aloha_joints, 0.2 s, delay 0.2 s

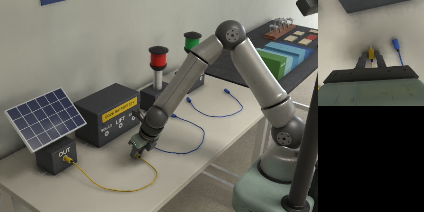R joints -5 34 35 117 -77 36 105, 513 236 20, 45 -6 -89, -12 -99 0, 28. Torso joints 457. Camera -276 1196 900, 51 -71 -48, -80 -60 3
[-0.081, 0.601, 0.618, 2.050, -1.351, 0.633, 1.834, 0.26, 0.457]

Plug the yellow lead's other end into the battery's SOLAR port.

[-0.089, 0.601, 0.607, 2.055, -1.373, 0.630, 1.858, 0.00, 0.457]
